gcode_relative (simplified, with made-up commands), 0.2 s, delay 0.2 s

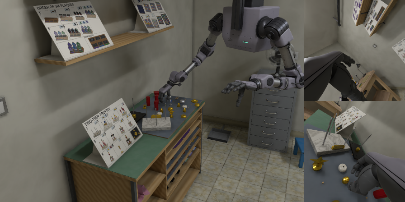R 284 -538 103, 6 -1 -100, 100 -7 6, 24, tips 15 27 124, 22 66 125, 5 66 125, -11 40 66, -27 37 59. L 421 286 427, 76 4 -65, -65 20 -74, 96, tips 15 12 123, 26 -105 124, 5 -106 125, -16 -106 122, -40 -102 103. Base. Camera 1437 1214 975, -47 -80 -38, -85 52 -4

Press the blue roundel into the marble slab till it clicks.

T1 G91 G1 X-10.2 Y-5.6 Z0.5 A0.3 B0.6 C-4.2 S24.0
